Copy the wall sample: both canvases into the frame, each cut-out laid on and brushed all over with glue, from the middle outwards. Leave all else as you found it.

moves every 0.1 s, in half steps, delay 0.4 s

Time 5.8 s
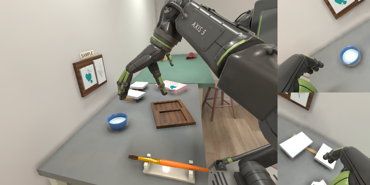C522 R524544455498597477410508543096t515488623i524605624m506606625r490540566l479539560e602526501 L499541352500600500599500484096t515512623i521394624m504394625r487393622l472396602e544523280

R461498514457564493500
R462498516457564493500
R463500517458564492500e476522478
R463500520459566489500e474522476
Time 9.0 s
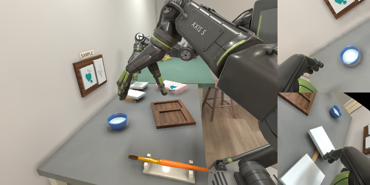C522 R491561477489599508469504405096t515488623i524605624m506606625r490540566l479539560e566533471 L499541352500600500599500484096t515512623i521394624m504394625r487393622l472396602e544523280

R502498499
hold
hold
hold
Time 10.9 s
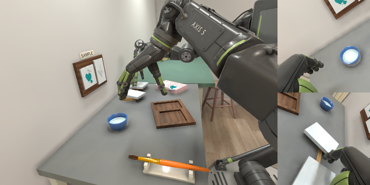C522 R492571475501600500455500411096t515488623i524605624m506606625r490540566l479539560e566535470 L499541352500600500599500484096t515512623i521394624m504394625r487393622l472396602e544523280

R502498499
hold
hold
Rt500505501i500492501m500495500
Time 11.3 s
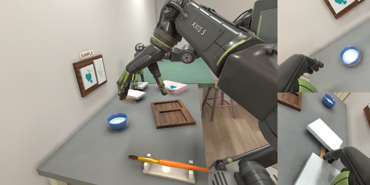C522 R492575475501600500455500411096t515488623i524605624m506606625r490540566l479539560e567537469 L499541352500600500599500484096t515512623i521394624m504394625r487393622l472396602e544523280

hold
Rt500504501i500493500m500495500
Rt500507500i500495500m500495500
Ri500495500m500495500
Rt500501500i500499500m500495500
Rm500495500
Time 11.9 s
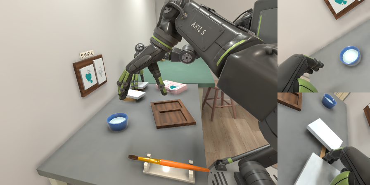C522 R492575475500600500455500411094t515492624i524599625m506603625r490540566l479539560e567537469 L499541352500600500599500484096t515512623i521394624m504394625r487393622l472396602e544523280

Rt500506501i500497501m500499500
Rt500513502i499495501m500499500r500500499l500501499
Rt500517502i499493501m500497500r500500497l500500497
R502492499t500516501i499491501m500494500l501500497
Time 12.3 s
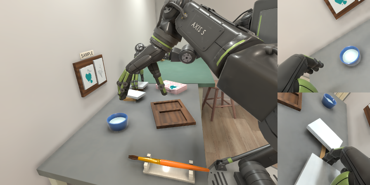C522 R492575475500600500455500411087t515494624i524596625m506597625r490540566l479539560e567537469 L499541352500600500599500484096t515512623i521394624m504394625r487393622l472396602e544523280

R502486499r500500497l501500497e494498494
R502474496501498502500t501514501r500500497l501501497
R503464491
R510458479500496500500r500500497l500500498
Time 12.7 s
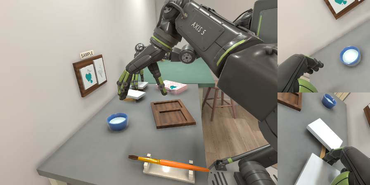C522 R492575475500600500455500411086t515496624i524596625m506597625r490540565l479539559e567537469 L499541352500600500599500484096t515512623i521394624m504394625r487393622l472396602e544523280

R515460461499494498500r500501497l500500498
R521470438500492500500
R528482416500488500500e518540488
R535494405500486500500r500501498l500501498e525538498
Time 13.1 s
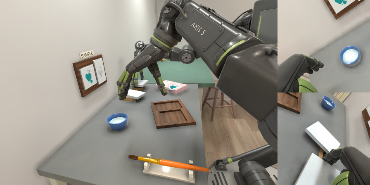C522 R492571474500600500455500410085t515497624i524596625m506597625r490540561l479540555e566537469 L498541352500600500599500484096t515512623i521394624m504394625r487393622l472396602e544523280

R536498399499484498500e526528507
R536498396497484499500e521520510
R538498395497484499500r500501499l500501499e516516506
R538500395497484499500e509514496
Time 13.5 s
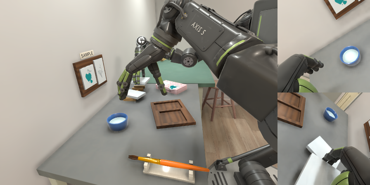C522 R496565462500600501461501408085t515497624i524596625m506597625r490541558l479540553e569543467 L499541352500600500599500484096t515512623i521394624m504394625r487393622l472396602e544523280

R536500396497484499500
R536500396499484498500
R535498397500484500500
R535498397498484501500
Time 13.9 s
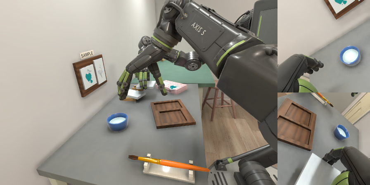C522 R503565440500600501472501404085t515497624i524596625m506597625r490541557l478541551e573548468 L499541352500600500599500484096t515512623i521394624m504394625r487393622l472396602e544523280

R536498396498486501500
R537498398500486500500
R536496399500484500500e484504458
R531500407497484499500e484498470
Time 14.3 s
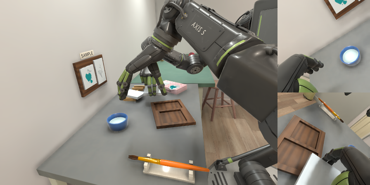C522 R511565418500600501484501401085t515497624i524596625m506597625r490542556l478542551e573552463 L498541352500600500599500484096t515512623i521394624m504394625r487393622l472396602e544523280

R529508421497488502500e488494486
R523518444495492503500e498500497
R515522466495494503500e505508497
R509520482495496503500
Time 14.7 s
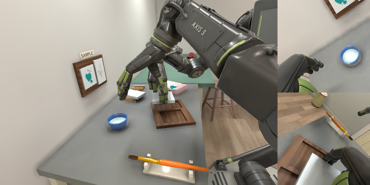C522 R518565395500600501495501400085t515497624i524596625m506597625r490542556l478542551e570554453 L499541352500600500599500484096t515512623i521394624m504394625r487393622l472396602e544523280

R506516494
R503510501497500502500
hold
hold
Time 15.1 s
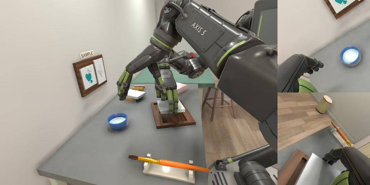C522 R523569382498600499502499400085t515497624i524596625m506597625r490542556l478542551e569554451 L499541352500600500599500484096t515512623i521394624m504394625r487393622l472396602e544523280

hold
hold
hold
R502498503
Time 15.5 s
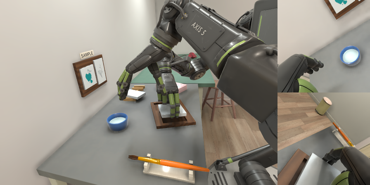C522 R523572381497600497503497400085t515497624i524596625m506597625r490542556l478542551e571556451 L498541352500600500599500484096t515512623i521394624m504394625r487393622l472396602e544523280

hold
hold
R501498502
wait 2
R503502501498502501500
R504508502498502504500
R506514501496502505500
R506514501494502506500
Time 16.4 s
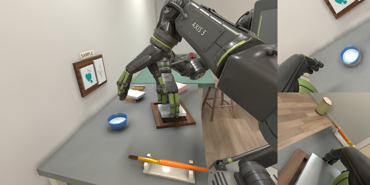C522 R523572381497600497503497400085t515497624i524596625m506597625r490542556l478542551e571556451 L498541352500600500599500484096t515512623i521394624m504394625r487393622l472396602e544523280

R504512502
R503510501498502501500
R503506501
R504502502
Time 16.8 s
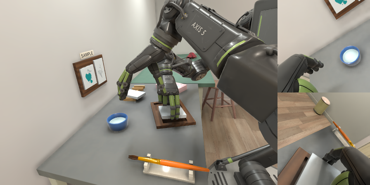C522 R523574381494600495502495400085t515497624i524596625m506597625r490542556l478542551e573558452 L499541352500600500599500484096t515512623i521394624m504394625r487393622l472396602e544523280

R506500506
R506498506
R506498506
R506498506502500499500
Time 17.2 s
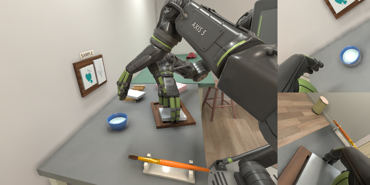C522 R523576381493600493501494400085t515497624i524596625m506597625r490542556l478542551e575560453 L498541352500600500599500484096t515512623i521394624m504394625r487393622l472396602e544523280

R504500502504500495500
R500500500507500493500
R499502498507500493500
R499504498507500493500
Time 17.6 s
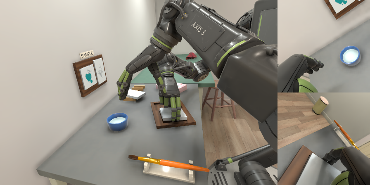C522 R524577382493600493501493400085t515497624i524596625m506597625r490542556l478542551e576560454 L498541352500600500599500484096t515512623i521394624m504394625r487393622l472396602e544523280

R499502498
R500504500503500498500
hold
hold
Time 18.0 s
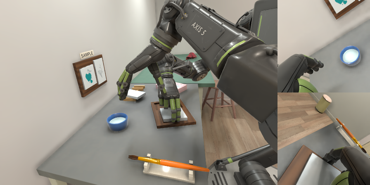C522 R524577382498600498500498400085t515497624i524596625m506597625r490542556l478542551e574559453 L498541352500600500599500484096t515512623i521394624m504394625r487393622l472396602e544523280

Rt500510501i500493501m499496501r500501500
R501502502t500503500i500498500m500499500
R501494502t500499500i500501500m500501500r500499500
R501486502t500497500i500504500m500503500r500499500
R499470503t500496500i500505500m500505500
R496460508500502500500t500492499i500506500m500509500r500499504l500499503
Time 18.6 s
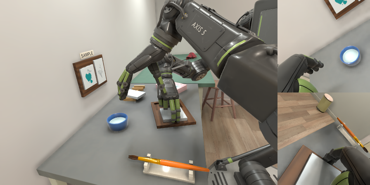C522 R524577382500600499501499400085t515496624i524596625m506597625r490542556l478542551e573558452 L499541352500600500599500484096t515512623i521394624m504394625r487393622l472396602e544523280

R487458523500508500500t500494499m500507500r500499503
R476460540500514500500t500497499i500503499r500499507l501498506
R462472559500520500500l501499503
R451484574500524500500t500501500
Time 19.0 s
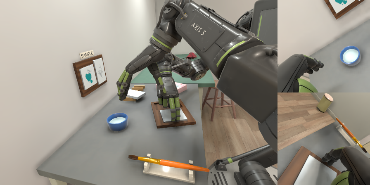C522 R524575382500600500501500400092t515493624i524600625m506600625r490542556l478541551e571557452 L498541352500600500599500484096t515512623i521394624m504394625r487393622l472396602e544523280

R445490583500526500500r500500502l500500502
R444492586501528502500r500500502l500500503
R443494587501528502500l500500502
R443494587501528502500l500500502
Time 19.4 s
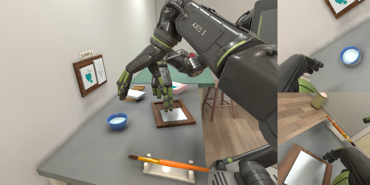C522 R519567390500600500491500400096t515488623i524605624m506607625r491540563l479539556e569553455 L499541352500600500599500484096t515512623i521394624m504394625r487393622l472396602e544523280

R443494587502528499500
R443494587500530500500
R443494587501530502500
R445494583501528502500
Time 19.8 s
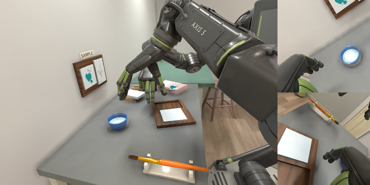C522 R506566408500600500471500404096t515488623i524605624m506607625r491540565l479539558e570549463 L498541352500600500599500484096t515512623i521394624m504394625r487393622l472396602e544523280

R451492574501524502500
R460494563503520501500
R473496542501514502500
R483496526501508502500
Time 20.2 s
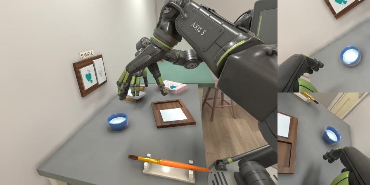C522 R494565427501600500451500413096t515488623i524605624m506607625r491540566l478539560e569544467 L498541352500600500599500484096t515512623i521394624m504394625r487393622l472396602e544523280

R493498512
hold
hold
hold
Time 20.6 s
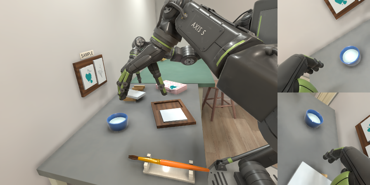C522 R485564440500600500439500421096t515488623i524606624m506607625r491540566l478539560e567539469 L498541352500600500599500484096t515512623i521394624m504394625r487393622l472396602e544523280

hold
R502498499500502500500
hold
R502496499500500500500
hold
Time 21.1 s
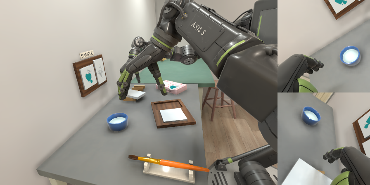C522 R483564442500600501438501422096t515488623i524605624m506607625r491540566l478539560e567538469 L499541352500600500599500484096t515512623i521394624m504394625r487393622l472396602e544523280

hold
R502498499
hold
hold
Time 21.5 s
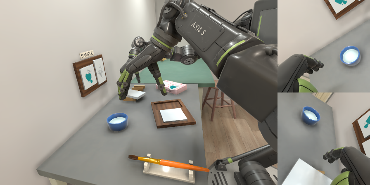C522 R483564441500600501437501422096t515488623i524606624m506607625r491540566l478539560e567538469 L499541352500600500599500484096t515512623i521394624m504394625r487393622l472396602e544523280

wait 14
R502508499t500509502i500491502m500494501
R502518499
R503532498500498500500i500493501m500494500
R503538498m500496500
R503538498m500496500
R502530499t500503500i500499500m500499500e502516489
R502518499t500501500i499500500m500498500
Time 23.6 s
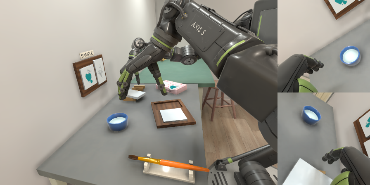C522 R483566441500600501437501422091t515494624i524599626m506602626r491540566l478539560e567539468 L499541352500600500599500484096t515512623i521394624m504394625r487393622l472396602e544523280

R502510499t500503500i500498500m500498500
Rt500499500i500501500m500499500
Ri500501500
Ri500501500
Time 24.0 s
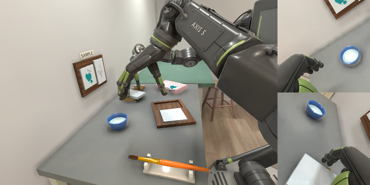C522 R483574441500600501438501422085t515497625i524596626m506598625r491540566l478539560e568542467 L499541352500600500599500484096t515512623i521394624m504394625r487393622l472396602e544523280

hold
Rt500504500i500496500m500495500
Ri500496500
Ri500496500m500495500
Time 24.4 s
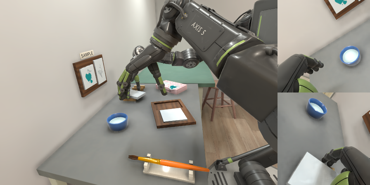C522 R483575441500600501438501422084t515498625i524597626m506597625r491540566l478539560e569543467 L499541352500600500599500484096t515512623i521394624m504394625r487393622l472396602e544523280

Rt500503500i500496500m501500500
Rt500503500i500496500m500501500
Rt500503500i500496500
Rt500503500i500496500
Rt500500499i500501500
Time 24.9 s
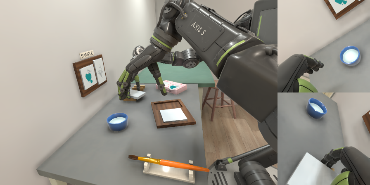C522 R483575441500600501438501422076t515502625i524592626m506592625r491540566l478539560e569543467 L499541352500600500599500484096t515512623i521394624m504394625r487393622l472396602e544523280

Rt500503500i500499500m500498500
Rt501508500i500497500m500495500r499500498l501500498
Rt501511501i499494500m500494500r500500497
R503490501l501500497
R503480501t500511500i499491500m500495500r500500497
R505468497498498501500r500500497l500500498
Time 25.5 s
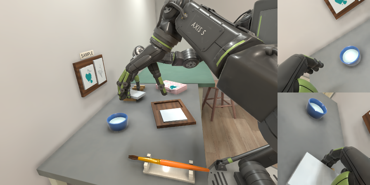C522 R483575441500600501438501422072t515504624i524589626m506593625r491540566l478539560e569543467 L499541352500600500599500484096t515512623i521394624m504394625r487393622l472396602e544523280

R511460491498494501500i500491500l500500498
R524458479500488500500r500500497l500500498
R542464465500480500500
R559478448500470500500r500501497l500501498
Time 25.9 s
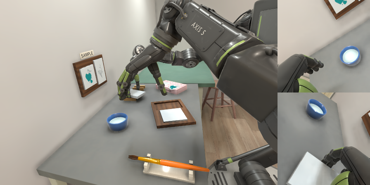C522 R483574441500600501438501422068t515506625i523589625m506590626r491540562l479539557e568543467 L498541352500600500599500484096t515512623i521394624m504394625r487393622l472396602e544523280

R572490435499464498500
R580496429499460498500
R584498427499458498500r499501499l500501498
R584500427499458498500
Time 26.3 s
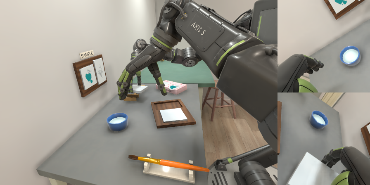C522 R488566436500600500445500416068t514506625i524588625m506589626r491540559l479539554e569542468 L498541352500600500599500484096t515512623i521394624m504394625r487393622l472396602e544523280

R581500427499458498500
R572506435498464501500t502512499r500501499l500501499e508526480
R561514447497470502500
R542520465495480503500
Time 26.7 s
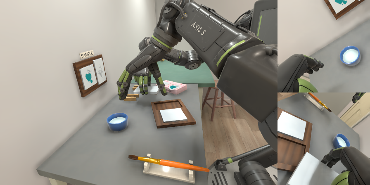C522 R504565422500600500471500404068t514506625i524588625m506589626r490541557l479541552e573547469 L499541352500600500599500484096t515512623i521394624m504394625r487393622l472396602e544523280

R525522481495488503500
R513518491497494502500
R506514498497498502500
hold
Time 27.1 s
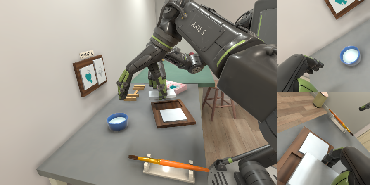C522 R519567408499600500497500400067t515506624i524588625m506589626r490542556l478542551e575552466 L499541352500600500599500484096t515512623i521394624m504394625r487393622l472396602e544523280

hold
hold
hold
R502504499498500501500
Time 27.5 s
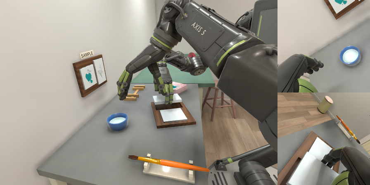C522 R523571405496600497503497400067t515506624i524588625m506589626r490542556l478542551e578555465 L498541352500600500599500484096t515512623i521394624m504394625r487393622l472396602e544523280

R504510499497500502500
R504514499495500503500
R504514499496500505500t500511500m500496499r500501500
R504512499498500504500
R503508501498500501500
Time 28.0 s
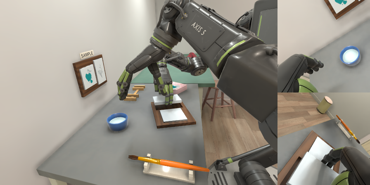C522 R523572405496600496503496400067t515506624i524588625m506589626r490542556l478542551e578556466 L499541352500600500599500484096t515512623i521394624m504394625r487393622l472396602e544523280

R504504502
R505502504
R508498504
R508498504
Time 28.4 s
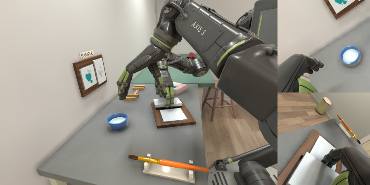C522 R523575405493600494503494400068t515506624i524588625m506589625r490543556l478542551e581558466 L499541352500600500599500484096t515512623i521394624m504394625r487393622l472396602e544523280

R505498504502500499500
R504500502503500498500
R501502502506500494500
R499502498509500492500
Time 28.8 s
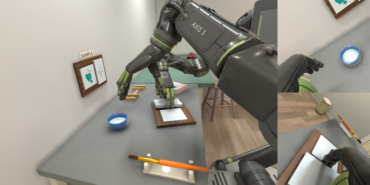C522 R524576406494600493503493400068t515506624i524588625m506589625r490543556l478542551e582558467 L498541352500600500599500484096t515512623i521394624m504394625r487393622l472396602e544523280

R499504498509498492500
R499502498507498496500
hold
R502502499
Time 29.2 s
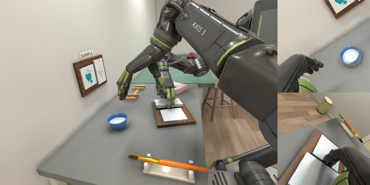C522 R524577406496600495503496400067t515506624i524588625m506589625r490543556l478542551e582558467 L499541352500600500599500484096t515512623i521394624m504394625r487393622l472396602e544523280

hold
hold
R501500502t500509500i499494500m500498500
R501498502t500503500i500498500m500499500
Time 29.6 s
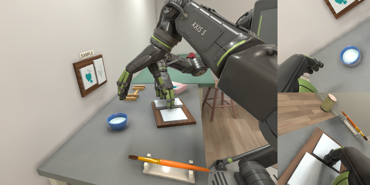C522 R524577406500600500504500400067t515506624i524588625m507589625r490543556l478542551e579556465 L499541352500600500599500484096t515512623i521394624m504394625r487393622l472396602e544523280

R503492501t500499500i500501500m500501500
R503482501t500497500i500503500m500503500
R500466500t500495500i500505500m500505500
R500452500t500492500i500508500m500507500r500498503l500498503
R502448499t500494500i500505500r500498506
R503450501r500499504l501498506
R502460499r500500502l501499503
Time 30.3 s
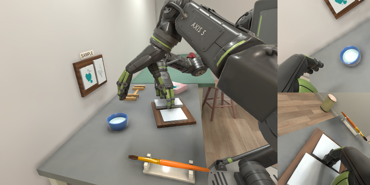C522 R524576406500600500504500400071t515504624i524590625m507590625r490543556l478542551e579556465 L498541352500600500599500484096t515512623i521394624m504394625r487393622l472396602e544523280

R500474500m500500501r500500502
R503488501l500500502
Rr500500502l500500503
Rr500500502l500500502
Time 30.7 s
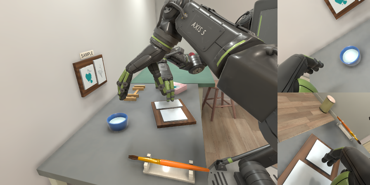C522 R524566406500600500504500400085t515497624i524596625m507597625r490541561l478540554e575552466 L499541352500600500599500484096t515512623i521394624m504394625r487393622l472396602e544523280

Rr500500502l500500502
R500498500r500500502
Ri499502500m499494499
Rt500497500i496505500m498472491r500499501
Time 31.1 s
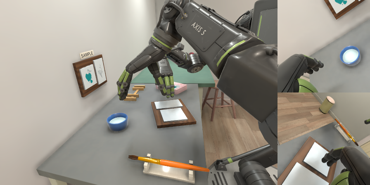C522 R524563406500600500504500400085t515497624i524596625m507597626r490541563l478539558e574551466 L499541352500600500599500484096t515512623i521394624m504394625r487393622l472396602e544523280

Rt500493499i493507499m499457474r500499501
Rt500492499i493507499m500457455l501500500
hold
Rm500491478
Ri499500500m501498493
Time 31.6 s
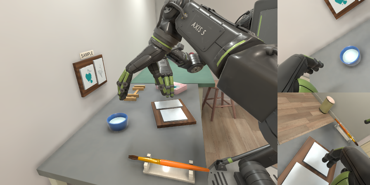C522 R524563406500600500504500400082t515496624i523599625m505586624r490541565l478539560e574551466 L498541352500600500599500484096t515512623i521394624m504394625r487393622l472396602e544523280

Rm501500495
R503498501t500505501i499495501
R503498505504502499500t500511501i499488501
R507500510511504502500t500514501i500487501
